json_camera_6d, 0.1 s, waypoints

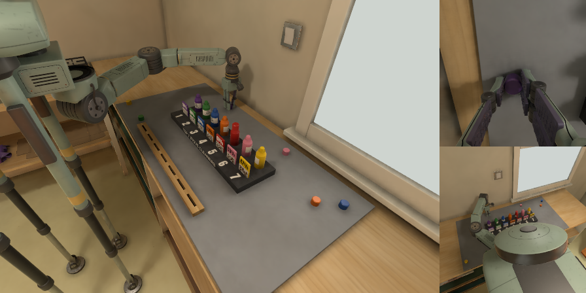R 54 -216 1157, -2 77 64, -84 33 -43, 24. Base. Camera 606, 2 -77 -64
{"arm": {"position": [0.054, -0.216, 1.157], "rotation": [0.542, 0.546, -0.639, -0.840, 0.331, -0.430], "gripper": 0.024}, "base": [0.000, 0.000, 0.000]}

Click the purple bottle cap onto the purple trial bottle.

{"arm": {"position": [0.047, -0.231, 1.140], "rotation": [0.541, 0.547, -0.640, -0.841, 0.334, -0.426], "gripper": 0.015}, "base": [0.001, 0.000, 0.000]}
